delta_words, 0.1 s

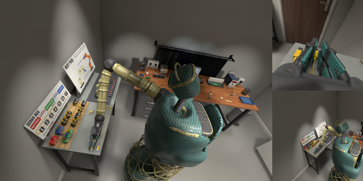R -196 1111 432, -9 27 -96, -100 1 10, 13. Base. Camera 1140, 10 70 71, 99 -15 0

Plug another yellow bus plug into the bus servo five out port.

R right 1 up 28 away 6 tipaway 0 close 13 B500500500
